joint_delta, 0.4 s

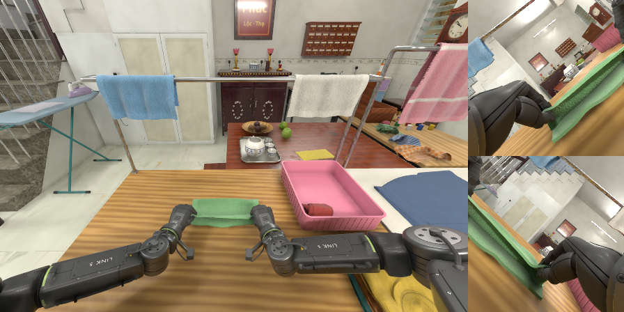R joints 70 39 -108 114 -23 -67 107, 555 -71 816, 64 13 -76, 74 15 65, 0, tips 13 33 105, 18 43 106, 2 40 106, -10 38 102, -23 40 92. L joints 50 54 -84 116 -27 -51 97, 557 149 817, 64 -13 -76, -74 16 -65, 0, tips 14 -33 105, 19 -42 106, 3 -39 106, -10 -38 102, -23 -53 91. Torso joints 636. Base. Head 0 32. Camera 143 0 1328, 85 0 -53, 0 -100 0

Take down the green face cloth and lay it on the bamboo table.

R486496495488470497513500t504532482i497479489m503490494r500500500l500501500 L483495501490463500518500t503468482i496520490m502509494r500500500l500500500 E500500
